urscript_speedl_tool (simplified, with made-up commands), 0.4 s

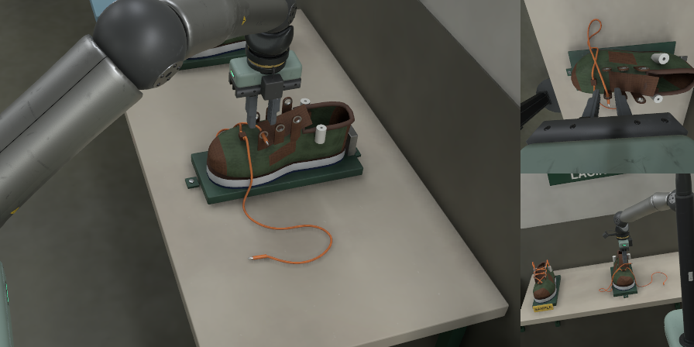R 42 782 991, -1 100 5, 95 -1 31, 26. Camera 932, 3 68 74, 100 -5 0

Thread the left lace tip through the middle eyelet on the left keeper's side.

speedl(in_tool([-0.057, -0.001, -0.016, 0.00, 0.37, 0.00]), a=5)
rq_move(194)
